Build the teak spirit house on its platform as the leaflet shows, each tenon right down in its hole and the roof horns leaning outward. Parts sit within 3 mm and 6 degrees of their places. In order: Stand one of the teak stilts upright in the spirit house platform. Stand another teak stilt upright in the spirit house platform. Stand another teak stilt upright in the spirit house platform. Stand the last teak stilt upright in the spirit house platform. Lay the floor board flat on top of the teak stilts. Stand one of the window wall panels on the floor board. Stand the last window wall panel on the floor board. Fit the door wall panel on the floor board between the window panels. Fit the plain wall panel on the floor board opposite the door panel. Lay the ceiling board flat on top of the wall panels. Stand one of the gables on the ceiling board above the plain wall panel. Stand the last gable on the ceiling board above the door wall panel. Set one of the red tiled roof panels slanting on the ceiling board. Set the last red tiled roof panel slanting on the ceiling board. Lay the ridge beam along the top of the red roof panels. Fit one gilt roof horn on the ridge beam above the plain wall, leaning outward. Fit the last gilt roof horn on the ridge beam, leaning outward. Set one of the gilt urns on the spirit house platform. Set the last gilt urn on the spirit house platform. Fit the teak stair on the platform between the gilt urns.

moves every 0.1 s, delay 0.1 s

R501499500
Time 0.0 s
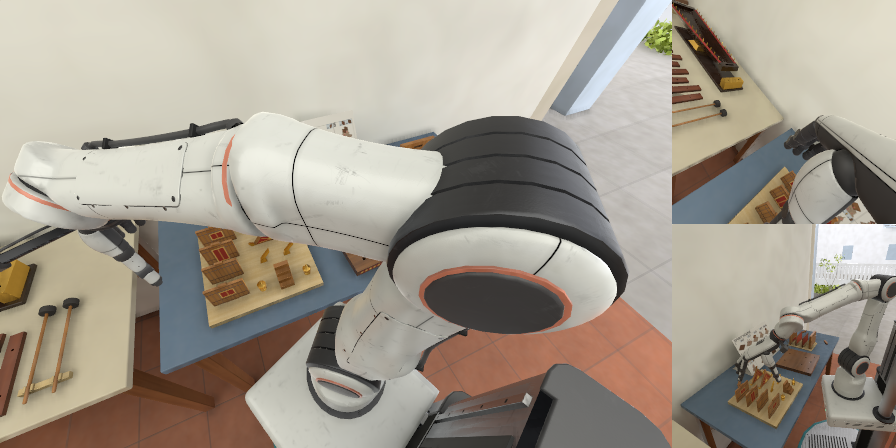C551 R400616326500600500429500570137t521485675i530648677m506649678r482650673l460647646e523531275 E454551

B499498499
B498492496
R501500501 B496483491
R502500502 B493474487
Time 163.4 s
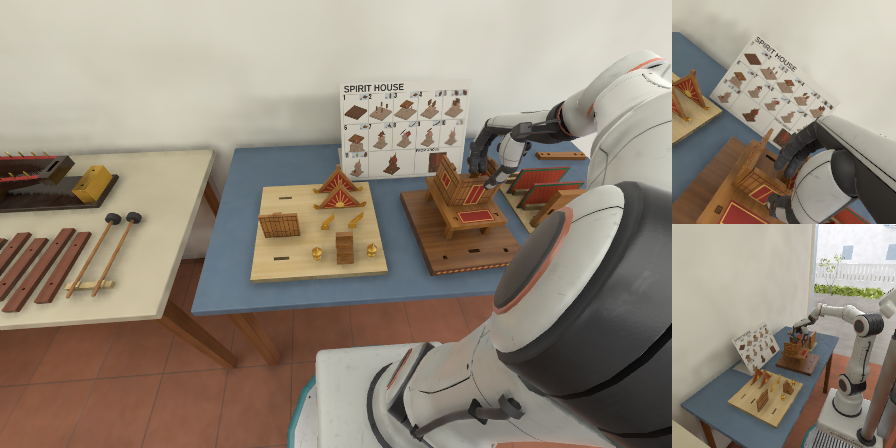C551 R589601374500600503489497599036t521538676i533595678m509595677r486557594l470555585e534530258 E496551

R453493496
R443501495499501500500
R442503495
R440504494
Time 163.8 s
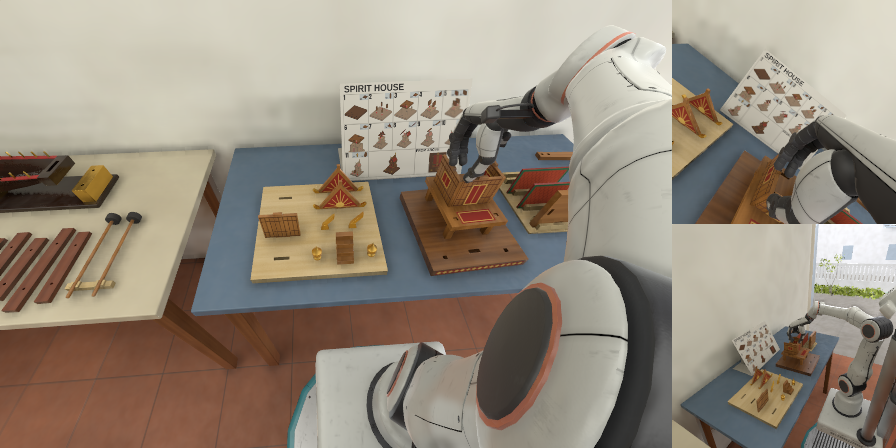C551 R570600373501600502490498600036t521538676i533595678m509595677r486557594l470555585e530532246 E496551

R435505494
R434505494500500501500
R434505495
R435505495500500501500
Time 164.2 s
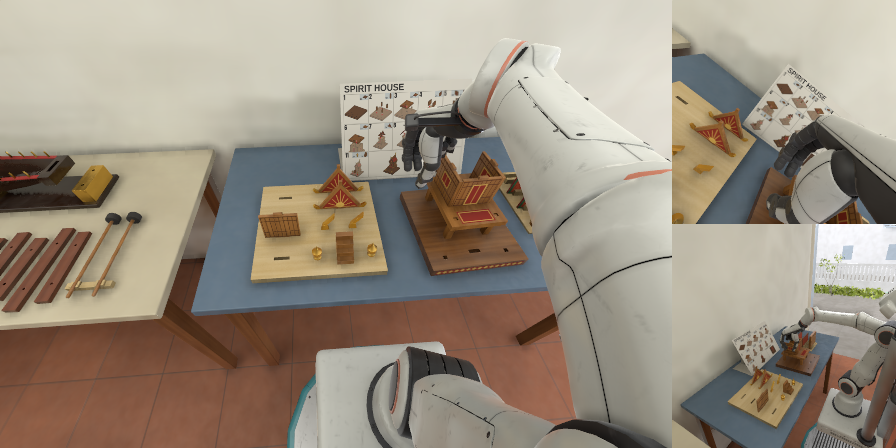C551 R538602370501600502491498600037t521538676i533595678m509595677r486557594l470555585e535535234 E496551

R436505494499501501500
R437505495
R437506495
R437506495
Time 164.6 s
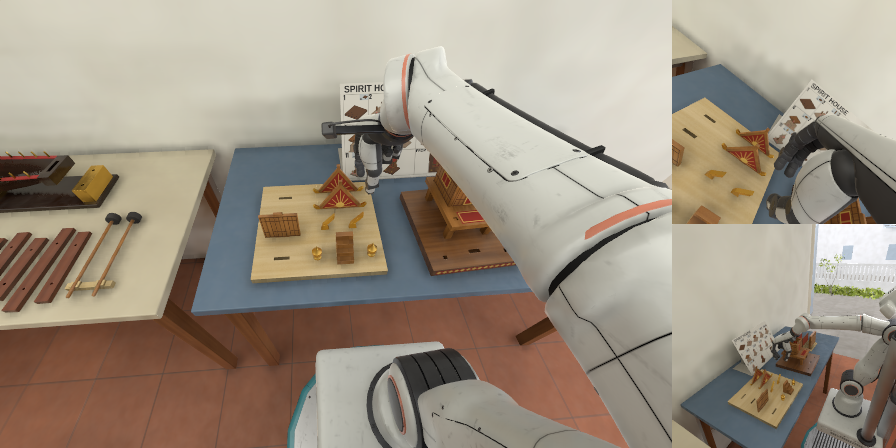C551 R514604368502600501492499600037t521538676i533595678m509595677r486557594l470555585e546535236 E496551

R435506495500500502500
R434507495499501502500
R434509494
R438514495
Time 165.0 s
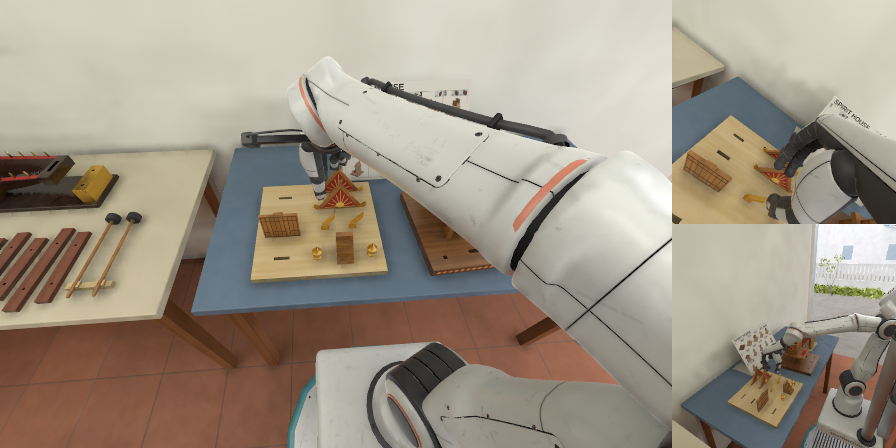C551 R485607366502600501493499600037t521538676i533595678m509595677r486557594l470555585e548532249 E496551

R443520496
R462526497
R484529499
R499521500
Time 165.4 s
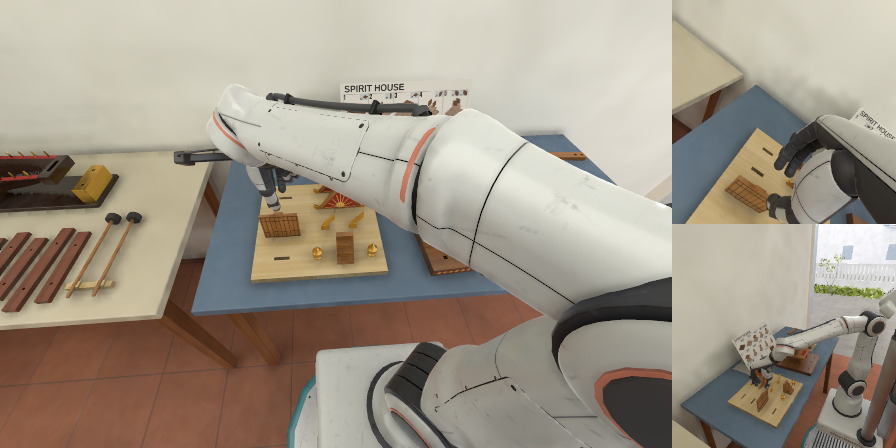C551 R464618365501600500493500600037t521538676i533595678m509595677r486557594l470555585e542530260 E496551

hold
R503500500
hold
R502500500
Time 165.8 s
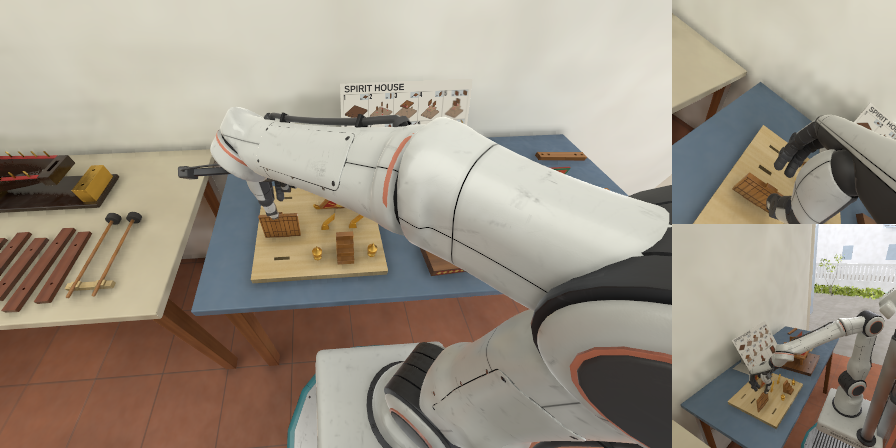C551 R464620365500600500493500600037t521538676i533595678m509595677r486557594l470555585e542530260 E496551

hold
hold
R503500501
hold
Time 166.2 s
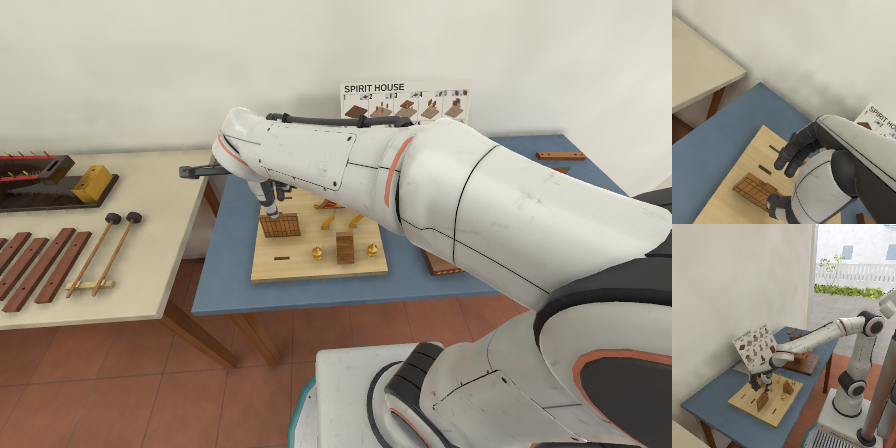C551 R465620365500600500493500600037t521538676i533595678m509595677r486557594l470555585e542530260 E496551

hold
hold
R501507499500501500500t500503500i500496500m500497500
R501516498t500502500i500499500m500500501
R501523498t501507499i500497499m500498499r500500497l500501498
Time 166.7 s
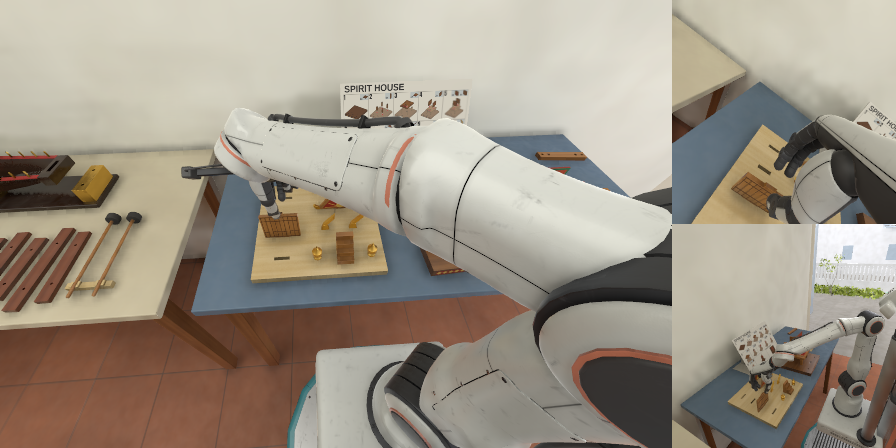C551 R465623365500600500494500600034t521539676i533593678m509594677r486557594l470555585e541530261 E496551

R501525499t500499500i501500500m500501500r499500500l500501500
R501521500t500503500i500497500m500498500r500500499l500500499
R501516500t500507498i499495499m500496499r500501496l500500497
R501507500t500499500i500499500m500499500r500500501l500499501
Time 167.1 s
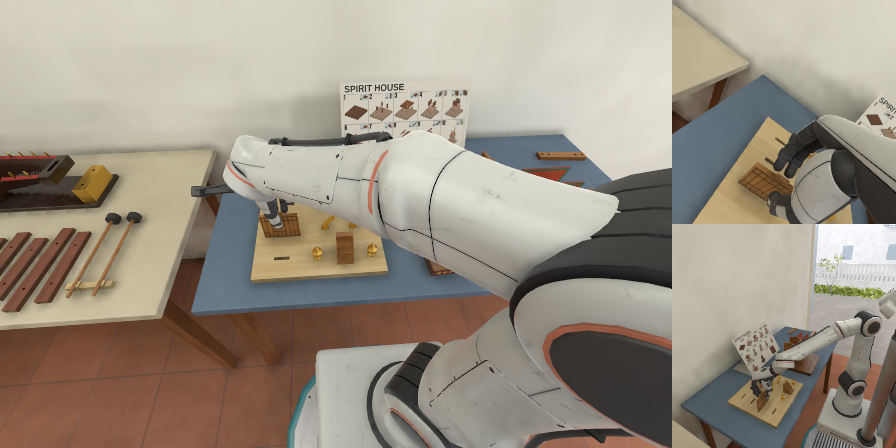C551 R465633365500600500494500600029t522542676i534591678m509593678r486557593l470556583e539530263 E496551

Rt500500501i500500501m500499500r500500502
R501500499t500503500i500499500m500498500r500500499l501500499
Rt500499500i499500500m500500501r500500501l501500500
Rt500500501i500497500m500499501
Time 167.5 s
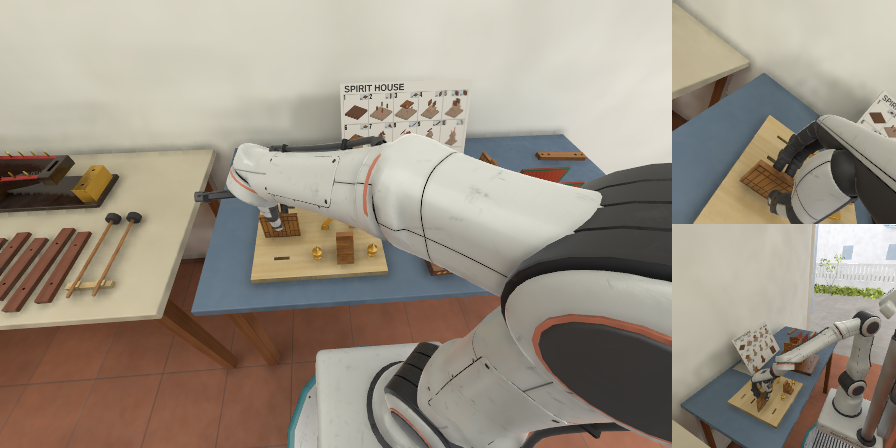C551 R465634365500600500494500600023t522546676i533589678m509590677r486557592l470555583e539530263 E496551

Rt500501501i501497501m500496501l500500502
Ri501496500m500495500
Rt500505500i500495500m500494500
Rt500504500i500494500m500495500
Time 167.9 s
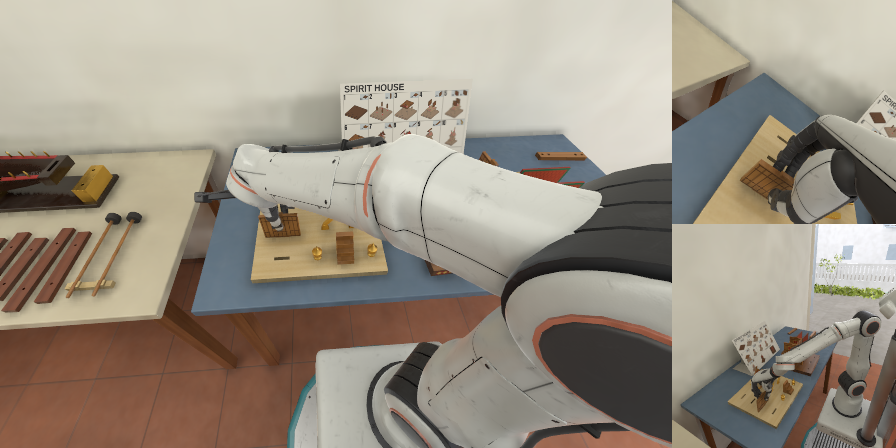C551 R465634364500600500494500600017t522547677i534585678m509586678r486557594l470555585e539530263 E496551

Rt500504500i500495500m500495500
Rt500504500i500494500m500494500
Rt499504500i500494500m500494500
Rt499504500i500494500m500494500
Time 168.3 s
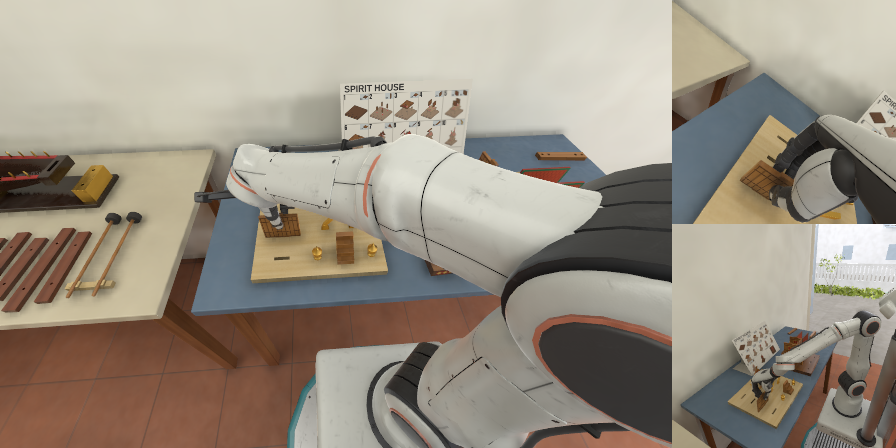C551 R465634364500600500494500600007t522551677i534579679m509580678r486557594l470555585e539530263 E496551

Rt500501499i499498499m500499499
Rt501508497i499497498m500498498r500500498l501500499
Rt501514495i498495497m500496497r500500496l501501496
Rt502516495i498493497m499493497r500500496
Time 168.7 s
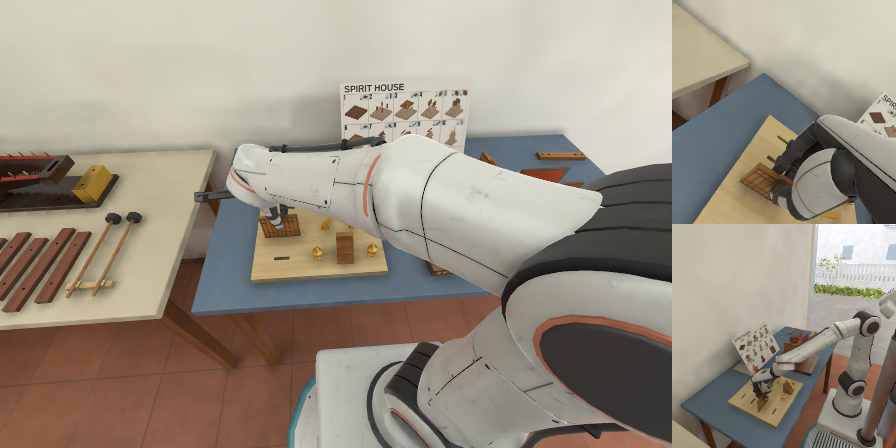C551 R465634364500600500494500600005t521552676i534577678m509578678r486557593l470555584e539530263 E496551

Rr500500496l501501496
Rr500500496l501501496
Rr500500496
Rr500501496l500501497
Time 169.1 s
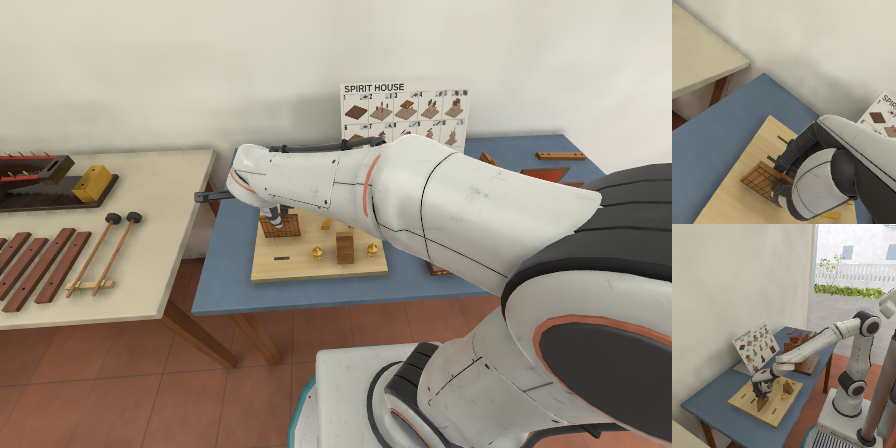C551 R465634364500600500494500600003t521553676i533577678m508577678r486557587l470557578e539530263 E496551

Rr500501496l500501497
hold
Rr499501496l500501497
R500498500
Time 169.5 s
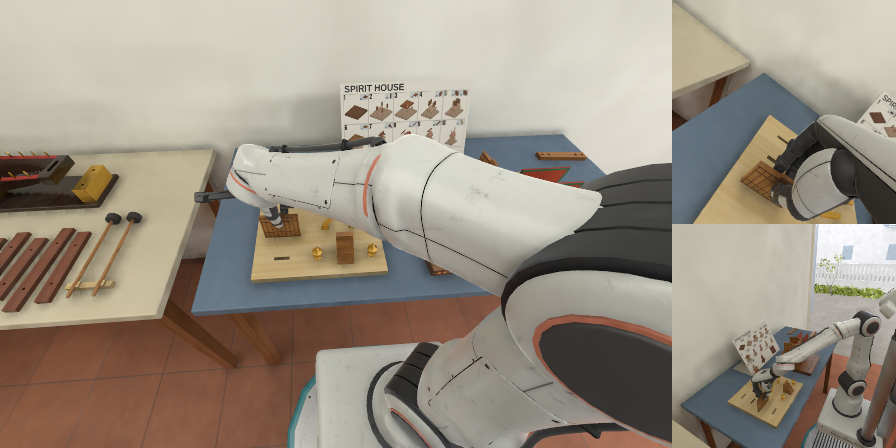C551 R465634364500600500494500600003t521553676i533577678m508577678r486558583l470558575e539530263 E496551

hold
Rr500502499l500501499
hold
hold
R501492499t501514496r499502499
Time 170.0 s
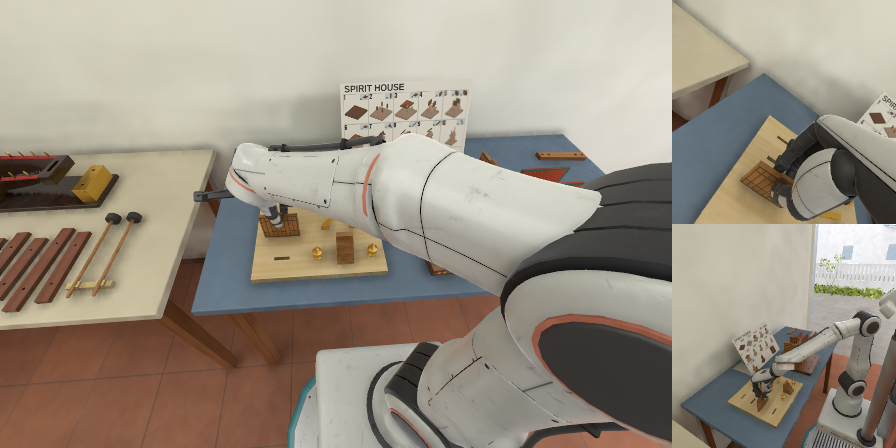C551 R465634364500600500494500600003t521553676i533577678m508577678r486560580l469560572e539530263 E496551

R501484499
R501479500
R501479500
R501486500
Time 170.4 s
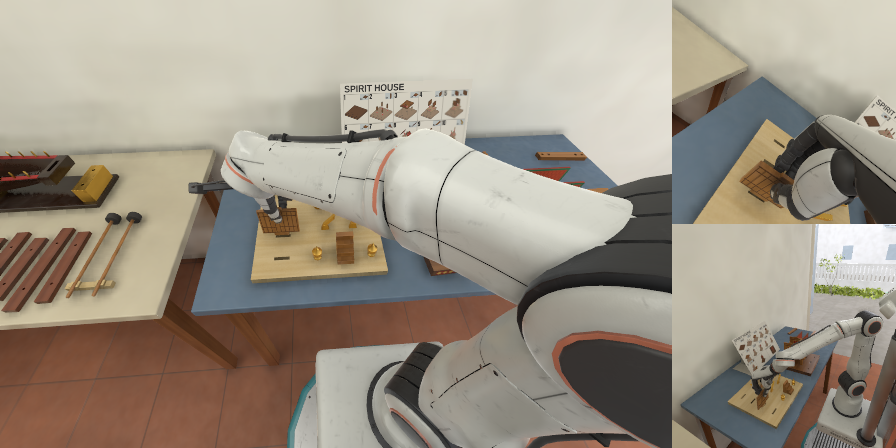C551 R465626365500600501494499600003t521553676i533577678m508578678r485561579l469560572e541530261 E496551

hold
hold
R508488502500500501500
R518477505
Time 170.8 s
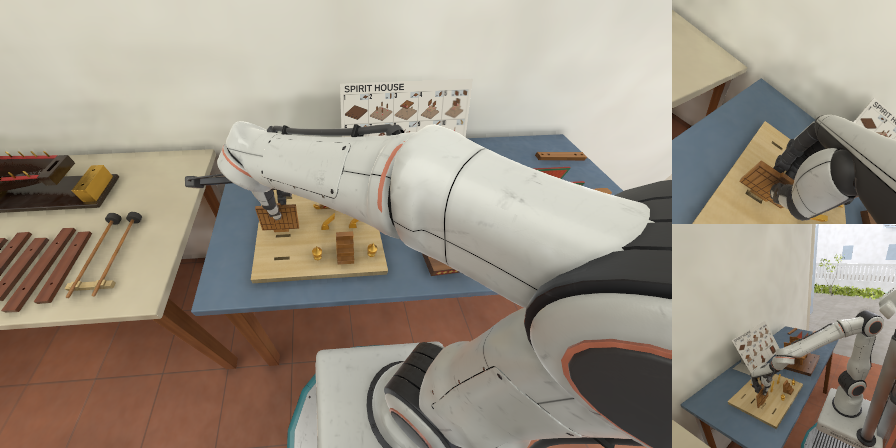C551 R466624365500600500494500600003t521553676i533577678m508578678r485561579l469560572e542530260 E496551

R533471509
R546472512499499501500
R554473515
R555475516500500501500
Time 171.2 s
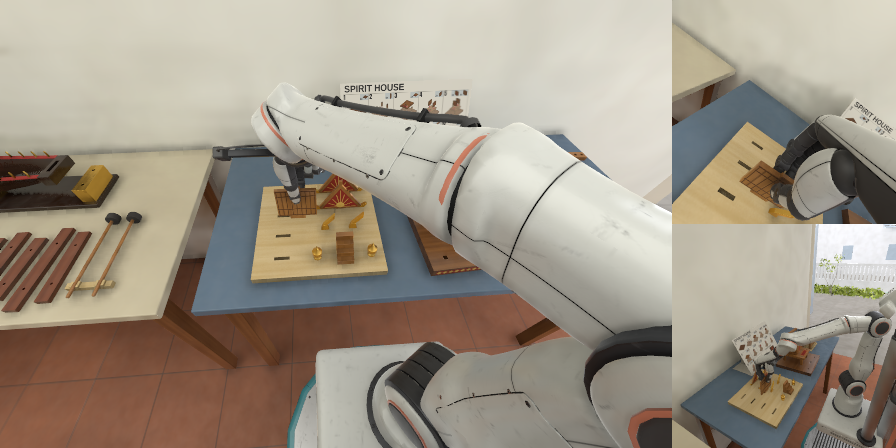C551 R483612370498600500492500600003t521553676i533577678m508578678r485561579l469560572e546531250 E496551

R556477516500500501500
R558478516500499501500
R560478517
R559479517500500500500
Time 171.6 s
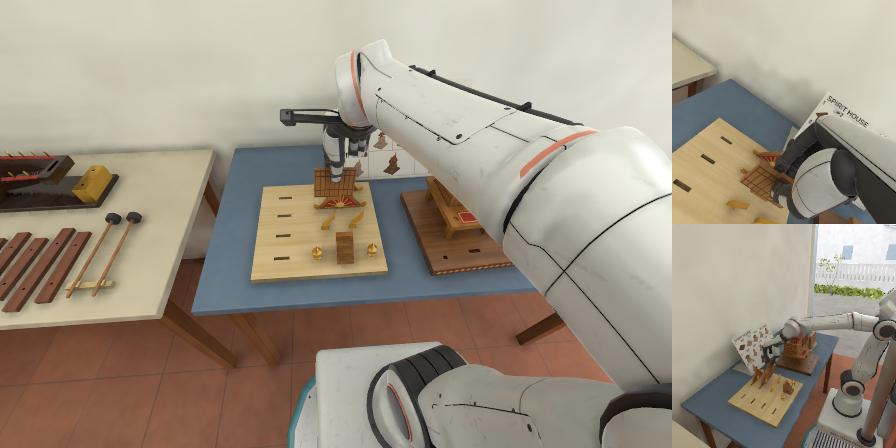C551 R508602377495600499491500600003t521553676i533577678m508578678r485561579l469560572e543532244 E496551

R559479517500500500500
R561479517500499500500
R561479517500499501500
R560479518
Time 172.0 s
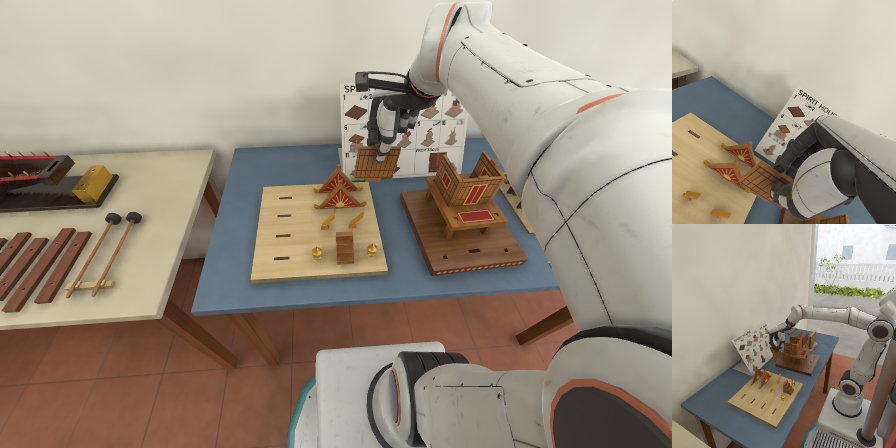C551 R534593384492600499490500600003t521553676i533577678m508578678r485561579l469560572e537531249 E496551

R561479518499499500500
R560480517499499500500
R556481516500500501500
R553482515500500500500
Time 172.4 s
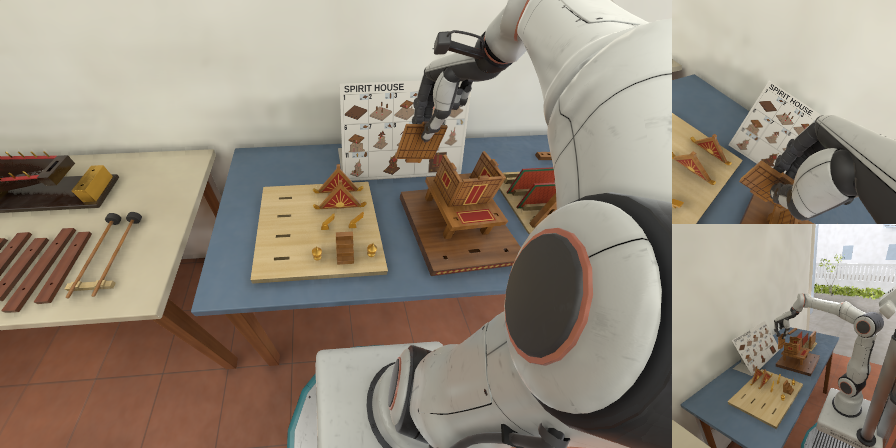C551 R562583392490599499489500599003t521553676i533577678m508578678r485561579l469560572e538530263 E496551

R554483515500500500500
R556486516499499500500
R553495515
R547506513500500500500
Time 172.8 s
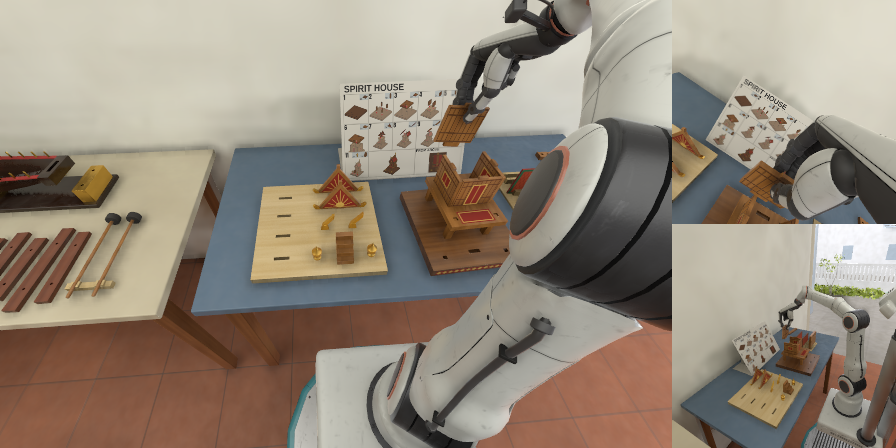C551 R583578397490599498488501599003t521553676i533577678m508578678r485561579l469560572e547532279 E496551

R528517508
R508523502500500500500
R498516499
hold
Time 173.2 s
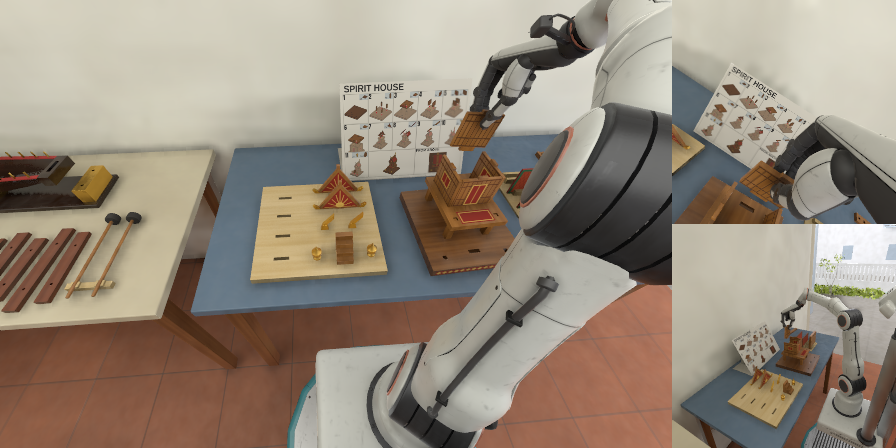C551 R590586399488599497487501599003t521553676i533577678m508578678r485561579l469560572e551533283 E496551

hold
R499499499
hold
hold
R499500499
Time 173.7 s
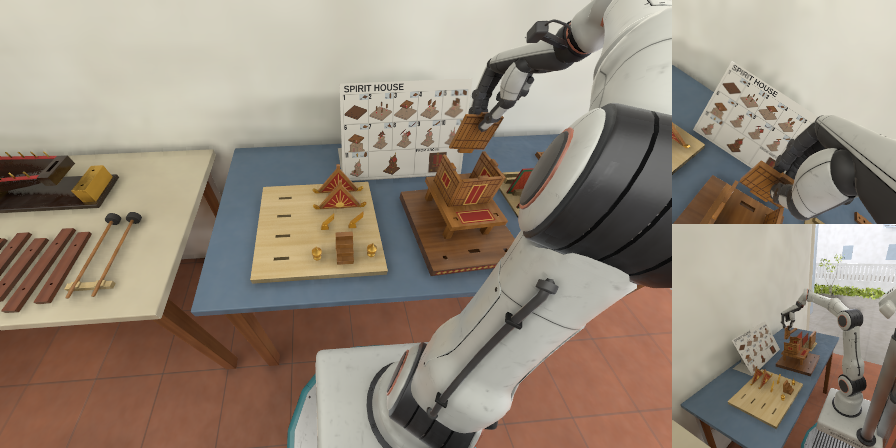C551 R590586399489599498488501599003t521553676i533577678m508578678r485561579l469560572e550533282 E496551

R498500499
hold
hold
hold
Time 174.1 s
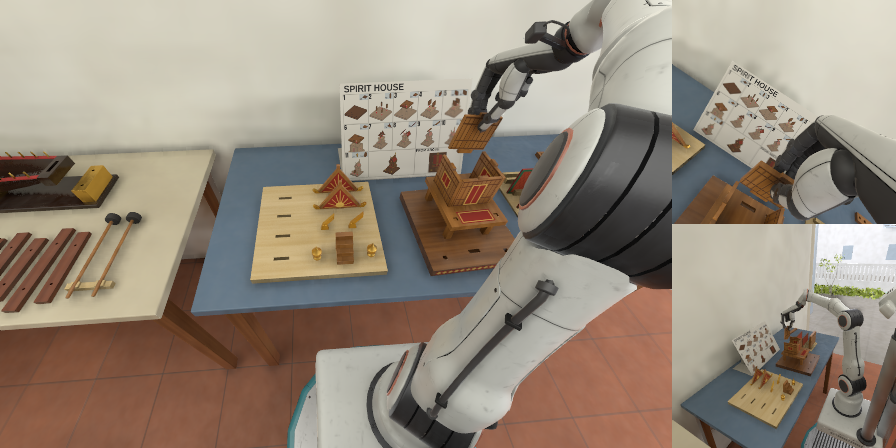C551 R590586399489599498488501599003t521553676i533577678m508578678r485561579l469560572e550533282 E496551

R499500499
R499502499
R499504498501500500500
R500504498
R501503499
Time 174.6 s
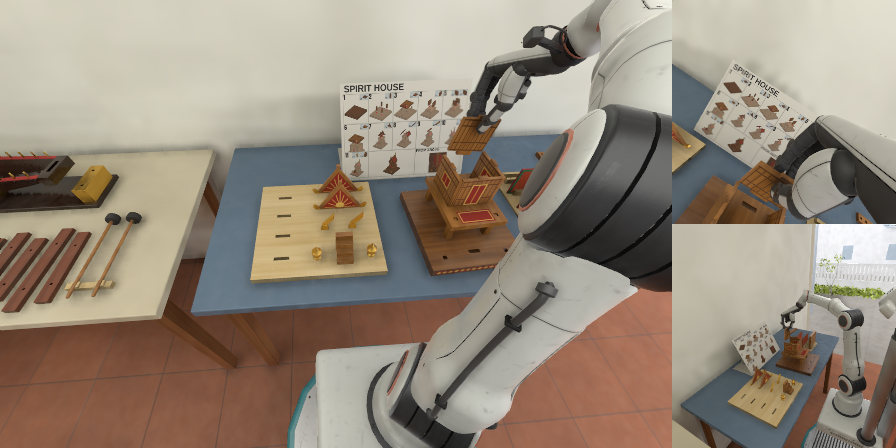C551 R590588399489599498487500599003t521553676i533577678m508578678r485561579l469560572e550533282 E496551

R501504499
R501504499
R502503499
R503502500
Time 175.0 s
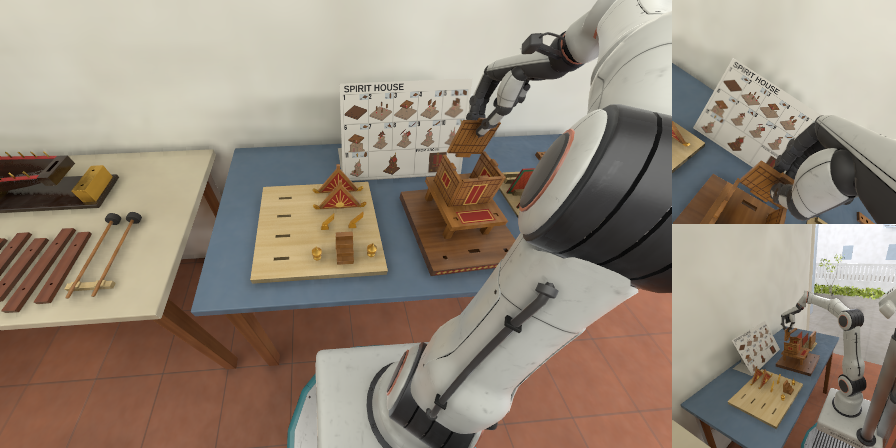C551 R590590399489599498488500599003t521553676i533577678m508578678r485561579l469560572e550533282 E496551

R502503500
R501503500
R501503499
R501503499
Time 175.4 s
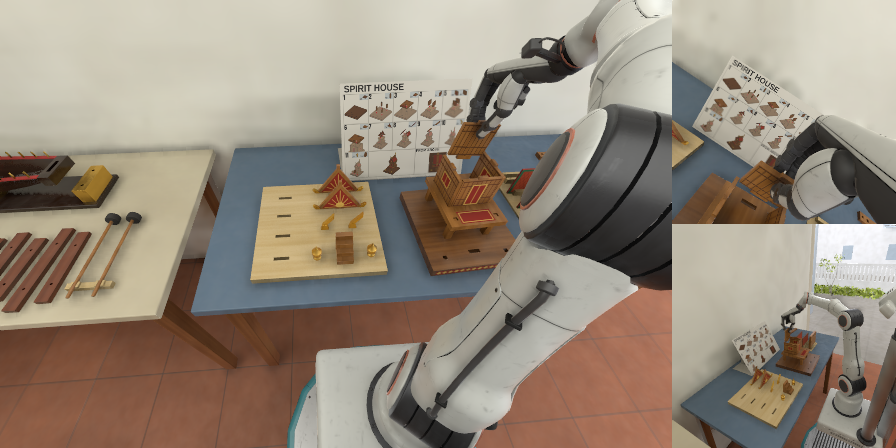C551 R591592399489599498488500599003t521553676i533577678m508578678r485561579l469560572e550533282 E496551

R500501499
hold
hold
R497503498501501497500
R494507498501501495500
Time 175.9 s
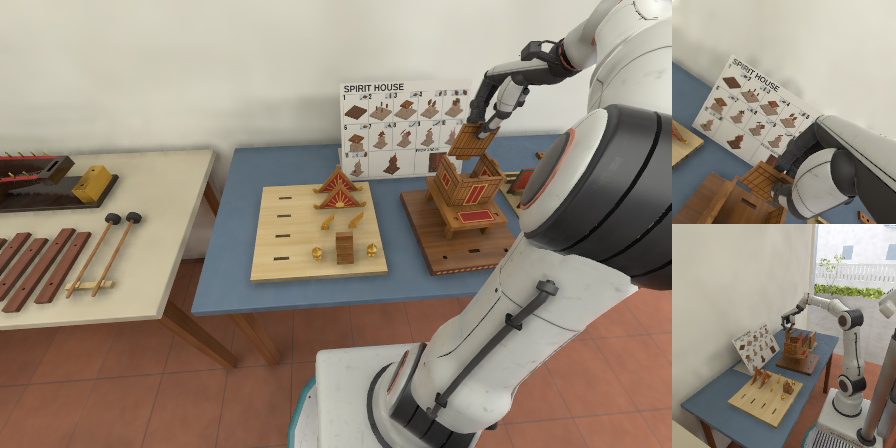C551 R591592399490599499488500599003t521553676i533577678m508578678r485561579l469560572e549532281 E496551

R491511497501500493500
R491514497501500492500i499493498m500493496
R494518498501500494500
R497520499501500497500
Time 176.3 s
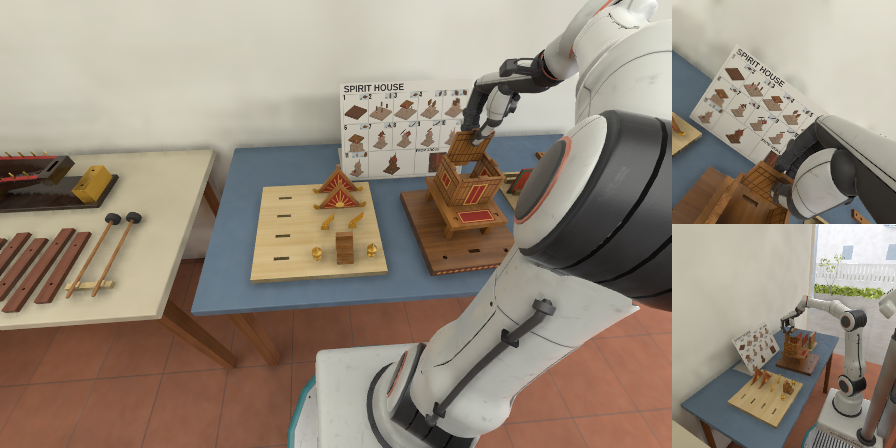C551 R588599399500600500488500599003t521553676i534577678m509578678r485561579l469560572e546531277 E496551

R499519499
R499515499
R499508499
hold
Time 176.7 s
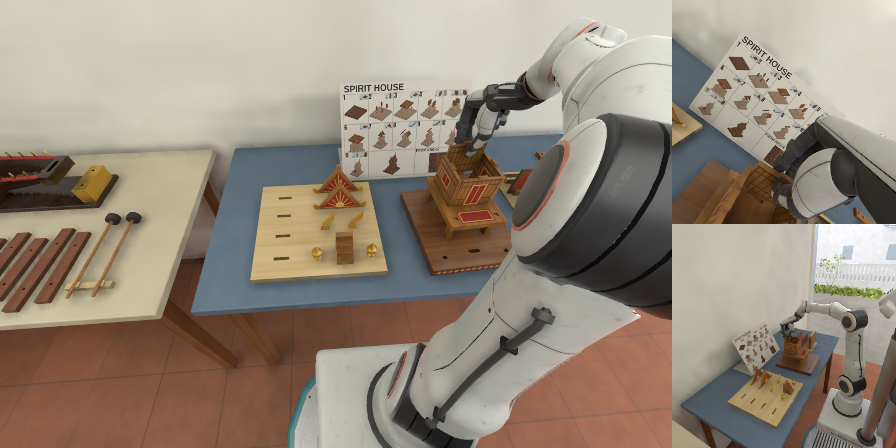C551 R588606399501600500488500599003t521553676i534577678m509578678r485561579l469560572e546531277 E496551

hold
R500499499
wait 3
R501499499
hold
hold
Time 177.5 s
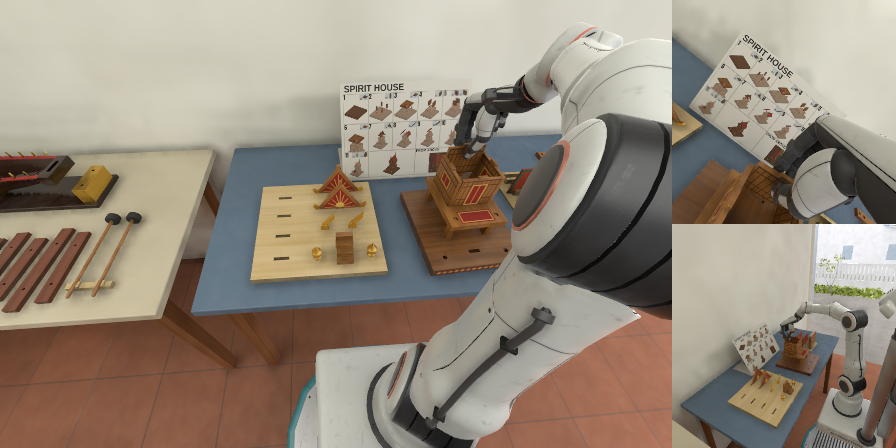C551 R588606399501600500488500599003t521553676i534577678m509578678r485561579l469560572e546531277 E496551

hold
R500500499
R500502500500500501500
R500504501
R500505501500501501500
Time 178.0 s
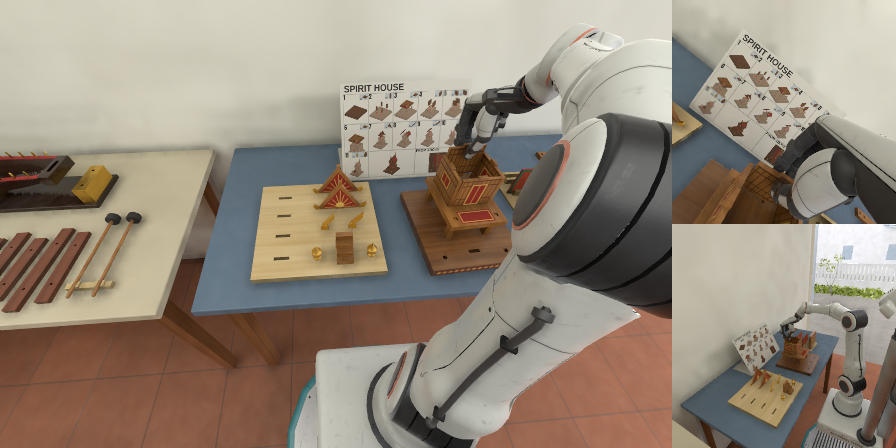C551 R588607399500600500488500599003t521553676i534577678m509578678r485561579l469560572e546531277 E496551

R500505500
R500504499501500501500
R500504499
R500504499500500500500
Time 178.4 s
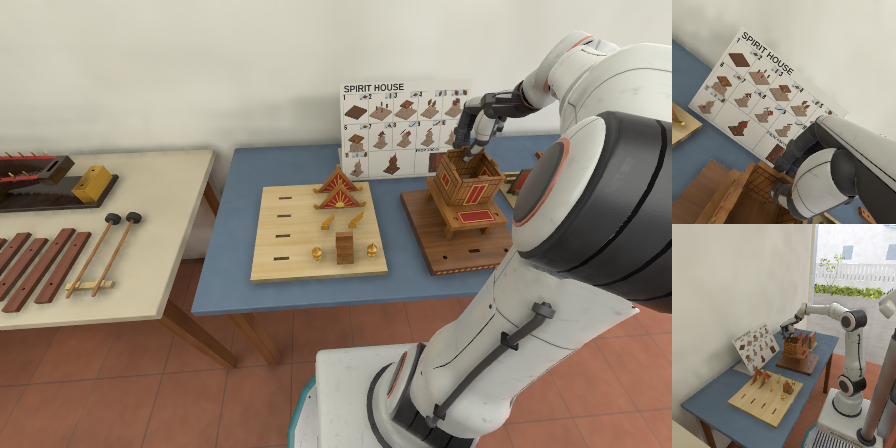C551 R588609399499600501489499599003t521553676i534577678m509578678r485561579l469560572e546531278 E496551

R500505500
R500505500
R500504499
R500504499
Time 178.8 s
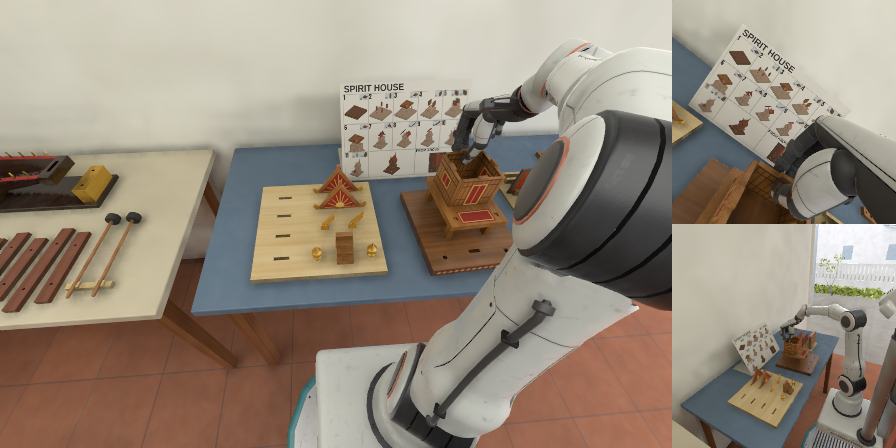C551 R588612399499600500489500599003t521553676i534577678m509578678r485561579l469560572e547532278 E496551

R500504499
R500504499
R500499499t502514495
hold
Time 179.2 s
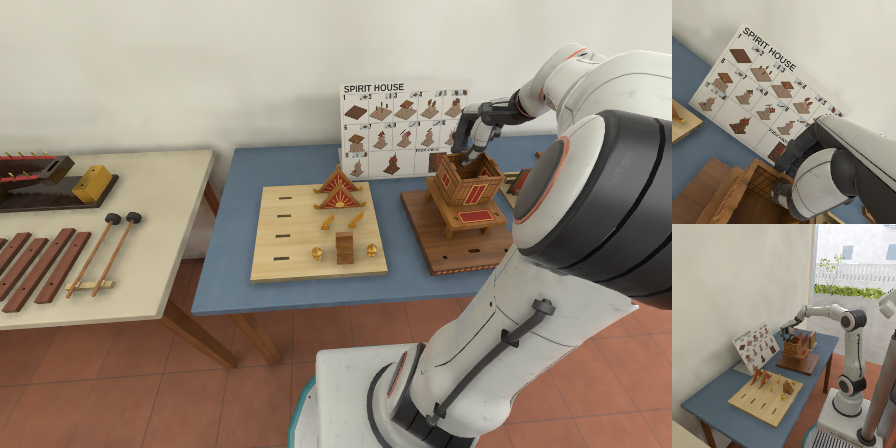C551 R589613399499600501489499599003t521553676i534577678m509578677r485561579l469560572e547532278 E496551

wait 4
Rt502511497i499495498m500495498
Rt501504499i500498499m500498499
Rt500499500i500501500m500501500
Rt500499500i500501500
Rt500498500i500502500m500502500
Rt500498500i500503500m500502500
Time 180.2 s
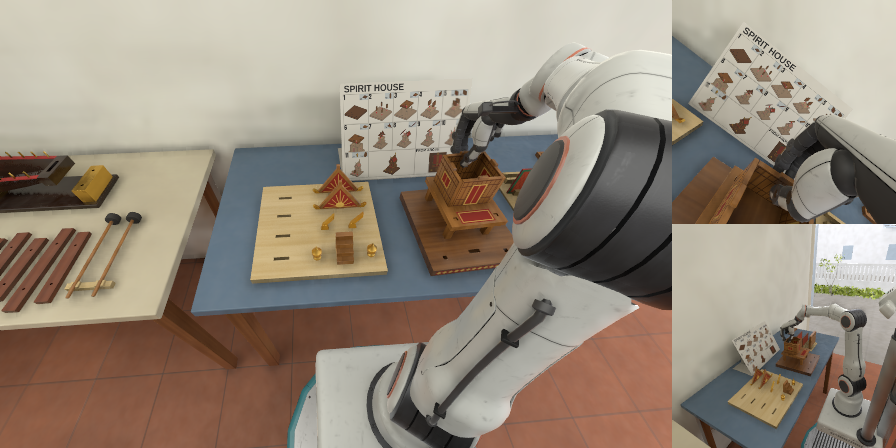C551 R589613399499600500489499599007t521551676i534579678m509579678r485561579l469560572e547532278 E496551

Rt500495500i500507500m500506500r500499502l500499502
Rt500494500i500509500m500508500r500500505l500500504
Rt500496500m500507500r500499506l501498505
Rt500498500r501495506l502497508
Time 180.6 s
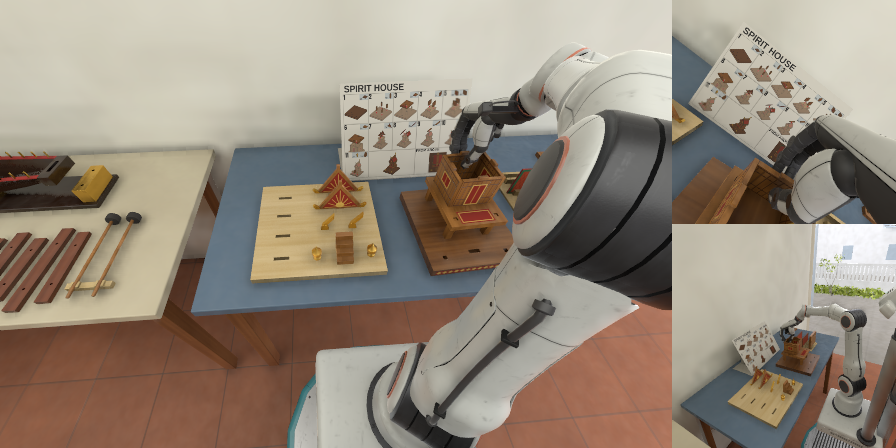C551 R589613399499600500489499599022t521545676i534588678m509587678r485560584l468559576e547532278 E496551

Rr501496506l501497506
Rr500499506l500500502
Rr500501505l500500503
Rr500500503
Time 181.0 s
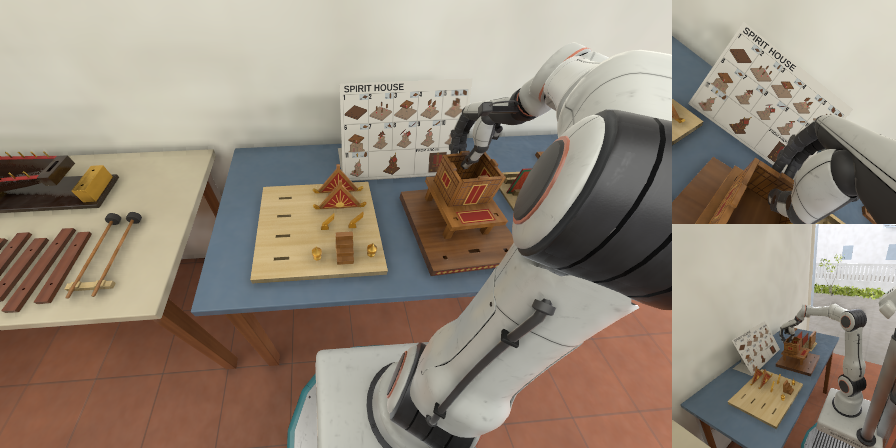C551 R589613399499600500489499599023t521545676i534589678m509589678r486557592l469557582e547532278 E496551

Rr500500502l501499503
R500498499
R500490499
R500480499
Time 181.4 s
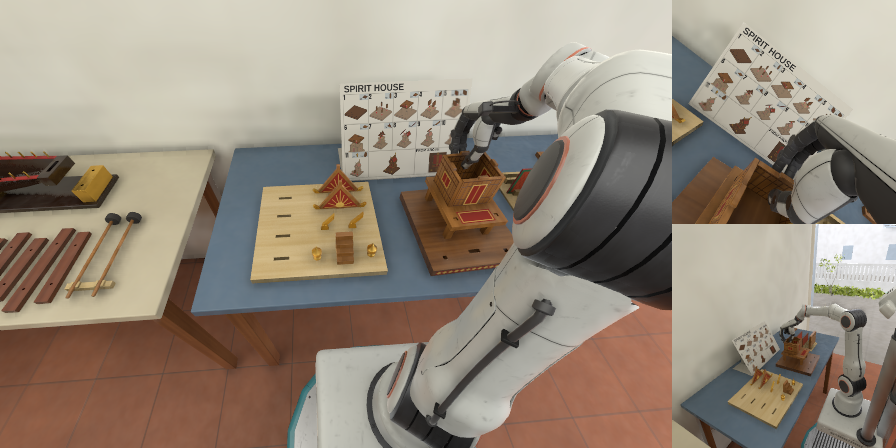C551 R589611399499600500489499599023t521545676i534589678m509589678r486557594l470556585e547532278 E496551

R499472499
R501470498501502502500
R510474494505506506500
R521479489509509510500
